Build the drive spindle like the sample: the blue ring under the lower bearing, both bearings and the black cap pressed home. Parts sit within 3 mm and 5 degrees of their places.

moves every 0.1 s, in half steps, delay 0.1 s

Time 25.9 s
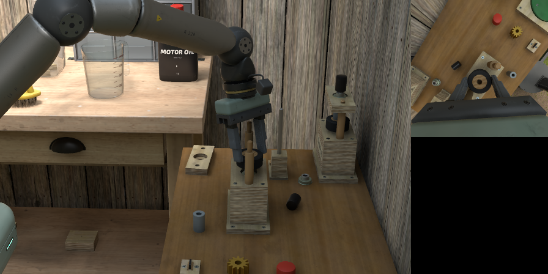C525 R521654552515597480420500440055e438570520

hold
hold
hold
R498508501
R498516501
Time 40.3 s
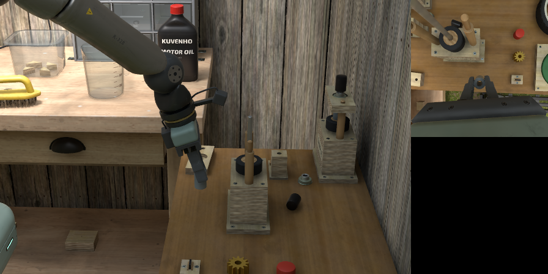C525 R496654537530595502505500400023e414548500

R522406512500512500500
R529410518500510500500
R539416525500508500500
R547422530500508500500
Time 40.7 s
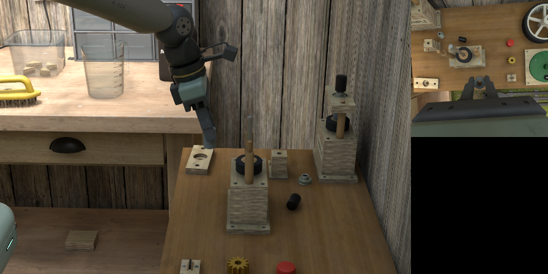C525 R502633541530595499498500400023e410546499

R557432537
R565446540e551530528
R565470540
R557494537
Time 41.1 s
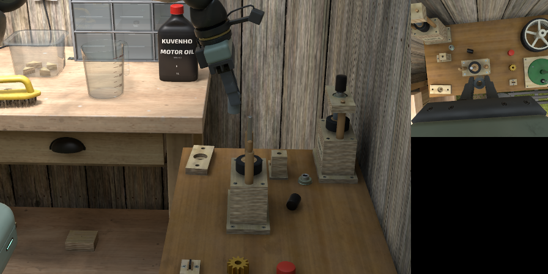C525 R514619549529596499495500400023e418551504

R537514521
R516524506
R503516501
hold
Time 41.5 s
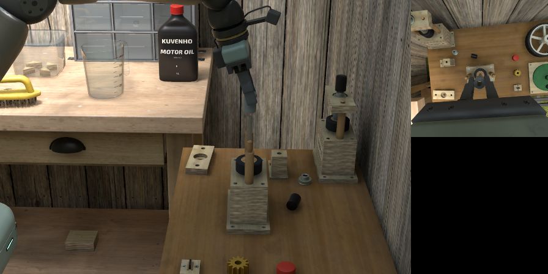C525 R521622553530596498495500400023e426557508

hold
hold
hold
R500510500
R500520500
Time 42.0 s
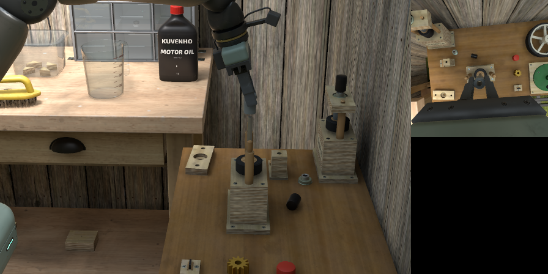C525 R521623553530595499495500400023e426557508

R500528500
R500536500
R500552500
R500566500
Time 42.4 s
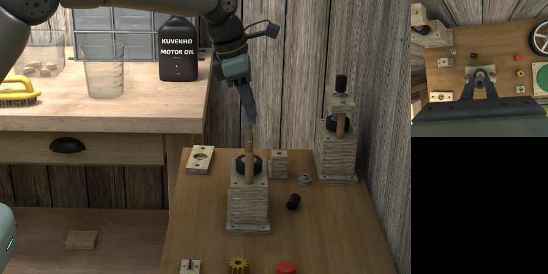C525 R521630553530595499495500400023e427557508

R500570500
R500570500
R500558500
R500542500
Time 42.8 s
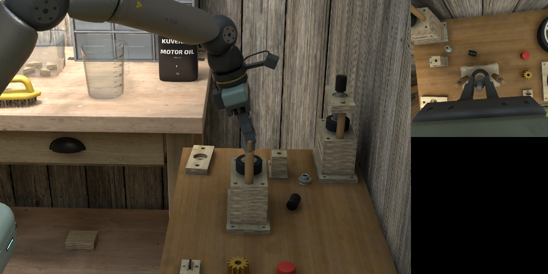C525 R521646553530596498495500400023e430560508

R499520498
R500506500
hold
hold
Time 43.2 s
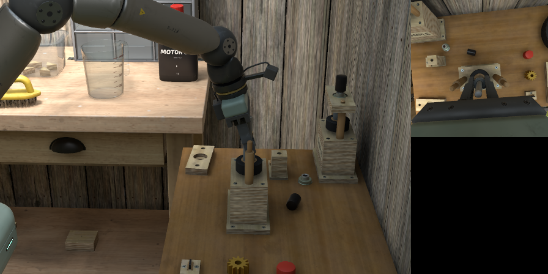C525 R521649553530595498495500400023e432561509

R500500500500500500514
hold
hold
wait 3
R500474500
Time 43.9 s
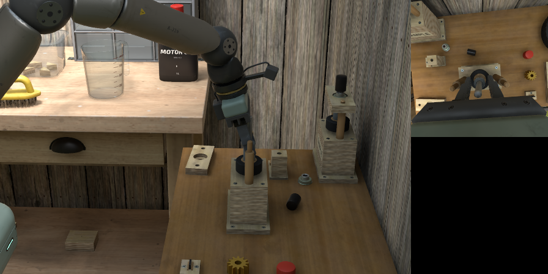C525 R521649553530595498495500400037e432561509

R493448503501502502500
R464440513503510503500
R437450525507520506500
R431468533509528507500
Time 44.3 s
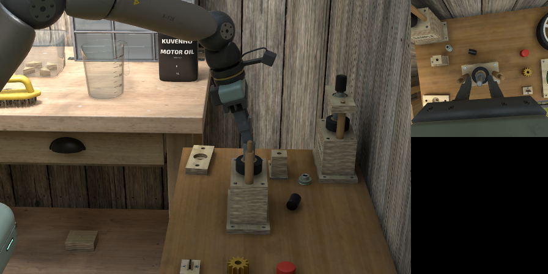C525 R518641554528596499492501400037e428558508

R443486535510532509500
R453498537511532511500
R458502539513534510503
R461508542513534510500
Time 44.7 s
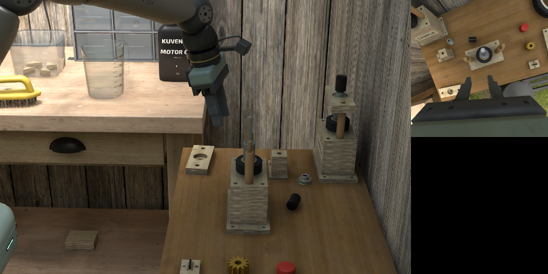C525 R505636562522597500469508405037e421554510

R465512545511532511507
R470516547511532511500
R474518548513534510505
R478522546513534510500
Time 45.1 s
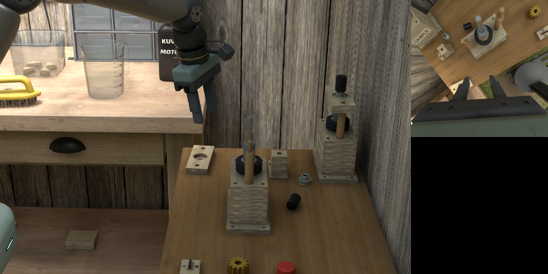C525 R497639572516599504445512418046e421554514

R482524549513532510505
R486524549513532510500
R487526547511532511505
R489530546511534511500
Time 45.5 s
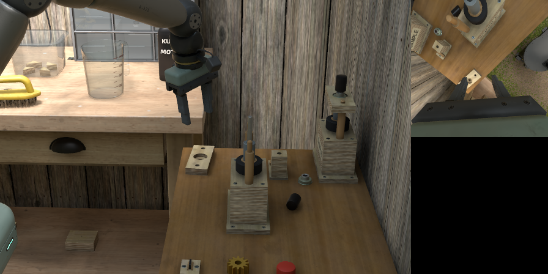C525 R493644583510599511425515436056e423557519

R492532549513534510505
R496530547513532510500
R499532544513532510505
R501534543512534508500
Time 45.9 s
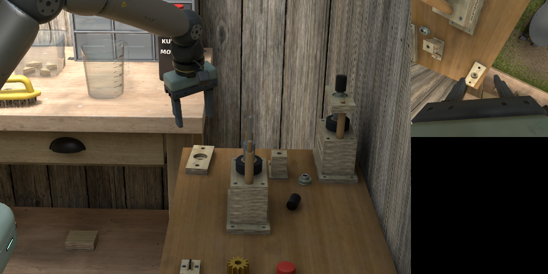C525 R491650593506598517410513459066e426561524

R501536543513534510500
R503538542513532510500
R506538541512532508500e512524528
R507542543511534511500e511528530
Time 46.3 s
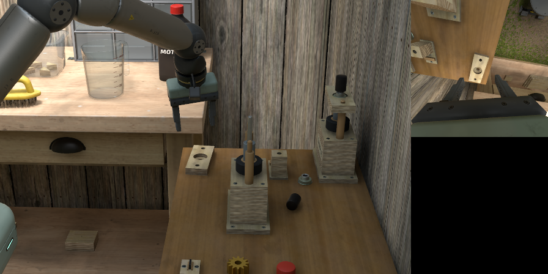C525 R491659603504597525402508485071e430567529

R509552542511532511500
R511566537509526507500
R509574531509520505500
R505564517505512502500
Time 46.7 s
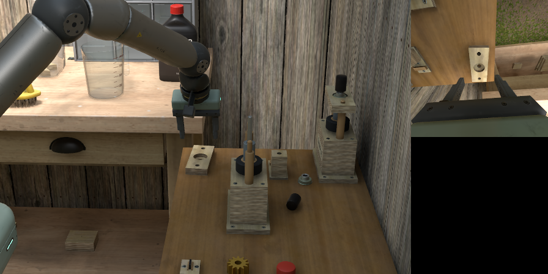C525 R493670612504595532400501509071e434574535

R502544506
R500520500
R500508500
hold
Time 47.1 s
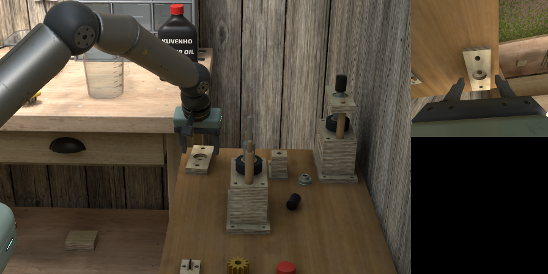C525 R494681614505594534401500514071e437580538

hold
hold
R497512499500500500495
R497526499
R498526501
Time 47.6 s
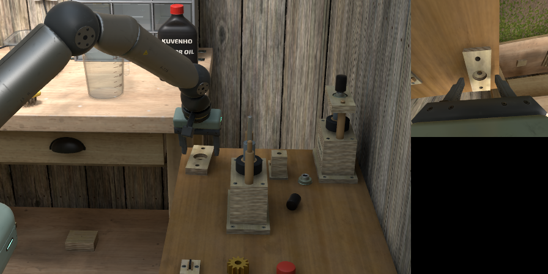C525 R494682614505594534401500514066e437580538

R500518500
R500510500
hold
hold
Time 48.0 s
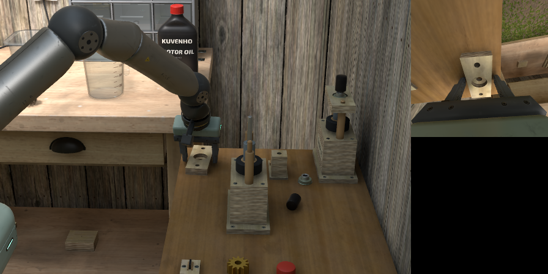C525 R494686614505594534401500514066e438582539

R500500500500500500475
hold
hold
hold
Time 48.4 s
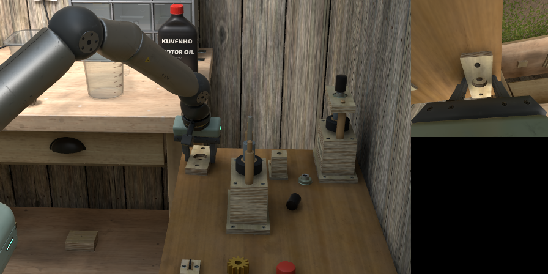C525 R494686614505594534401500514054e438582539

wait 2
R500474500
R500446496
R506420482
R510410468500498500500
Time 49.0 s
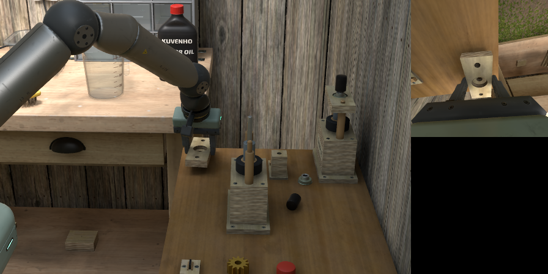C525 R494678613505594534401500514054e437579538

R516406454501496502500
R521410446501496502500
R525416440500496500500
R524418438500496500500
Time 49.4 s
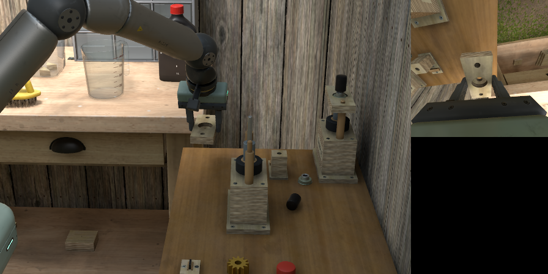C525 R498658602504594534401500512054e433569528

R525422435500496500500
R528424432498496501500
R531428429498496501500
R532432426500496500500
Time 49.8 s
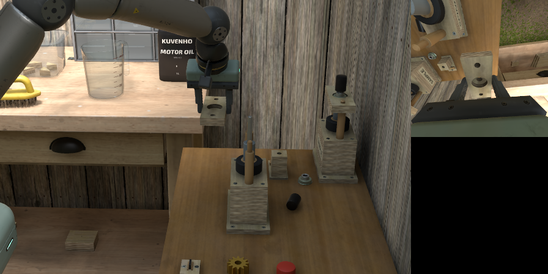C525 R503641588503594534400500509054e430562518

R533436423500496500500
R535438423500496500500
R539448418e504496472
R542458415500498500500
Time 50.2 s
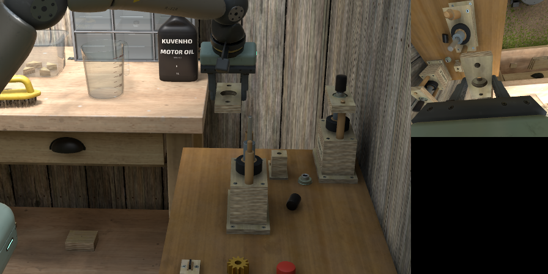C525 R511626570502594534400500506054e430560510

R543478421
R540500431
R527518461
R512526486
